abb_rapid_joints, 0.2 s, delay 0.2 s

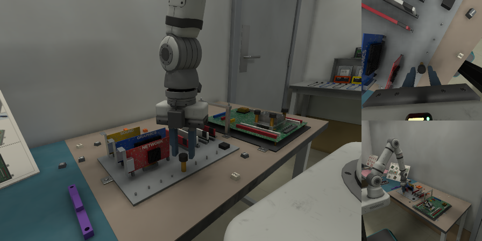R joints -10 30 135 0 15 63, 421 60 54, 0 0 -100, -80 -60 0, 32. Torso joints 514. Base. Camera 83 274 268, 81 -50 -32, -54 -84 -3
MoveAbsJ [-9.5,30.1,134.8,-0.1,15.1,62.9], vmax, fine, tool0;
g_MoveTo 31.7;
Set_torso [513.8];
Set_base [0.0,0.0,0.0];

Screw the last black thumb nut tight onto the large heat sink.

MoveAbsJ [-9.5,31.5,134.8,-0.1,13.7,62.9], vmax, fine, tool0;
Set_base [0.1,0.0,0.0];
